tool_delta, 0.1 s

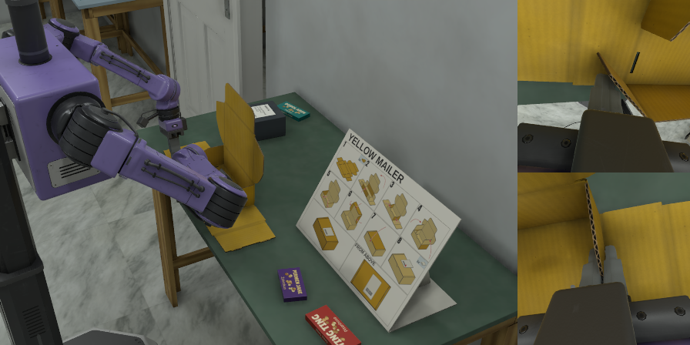R -83 1068 1428, 51 83 23, 42 0 -91, 6. L -265 1051 1652, 11 96 -25, 40 -28 -87, 0. Base. Camera 1091, -1 56 83, 100 1 0

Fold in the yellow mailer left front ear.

R497501505500500500494 L536534511500500500501 B500500500
